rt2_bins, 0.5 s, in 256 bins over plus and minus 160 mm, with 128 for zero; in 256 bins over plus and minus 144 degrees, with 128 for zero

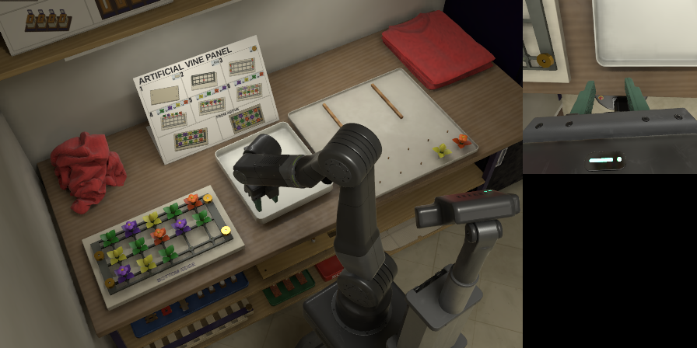R 418 71 116, 0 0 -100, 1 -100 0, 44. Base. Camera -438 561 1520, 53 -30 -79, -55 -84 -5

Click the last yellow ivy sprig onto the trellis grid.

0 113 35 123 128 128 127 152 128 128 128
